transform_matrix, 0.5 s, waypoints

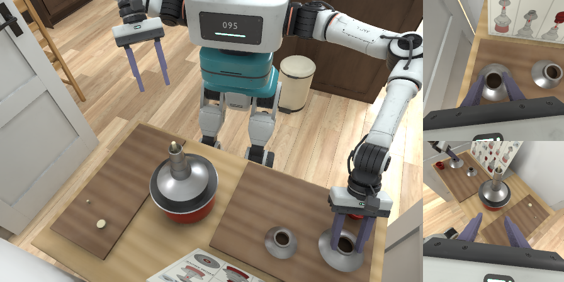R 414 -158 1092, 47 33 -82, 57 -82 0, 62. L 638 434 833, 46 6 -88, 14 -99 0, 51. Base. Camera 945 195 1587, -58 -22 -78, -28 96 -6
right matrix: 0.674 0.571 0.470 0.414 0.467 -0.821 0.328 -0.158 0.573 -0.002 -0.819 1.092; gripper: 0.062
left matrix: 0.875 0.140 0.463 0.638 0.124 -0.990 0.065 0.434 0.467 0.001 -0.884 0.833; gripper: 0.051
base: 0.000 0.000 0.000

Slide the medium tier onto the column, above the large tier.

left matrix: 0.879 0.099 0.466 0.634 0.088 -0.995 0.046 0.392 0.468 0.001 -0.883 0.891; gripper: 0.041
